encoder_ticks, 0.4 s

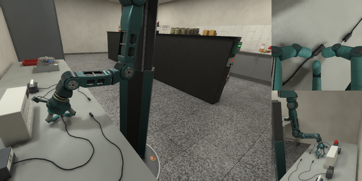R joints 40 1 95 -13 -62 145, 285 -312 18, -39 -41 -82, -91 30 29, 23, tips 0 -20 136, 17 10 137, -17 10 137. Torso joints 795. Base. Camera 750 168 421, -90 -18 -41, -21 98 5
2508,2057,3124,1900,1338,3702,23,0,-20,136,17,10,137,-17,10,137,795,0,0,2048

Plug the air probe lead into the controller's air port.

2513,2059,3091,1899,1371,3704,24,0,-20,136,17,10,137,-17,10,137,795,0,0,2048
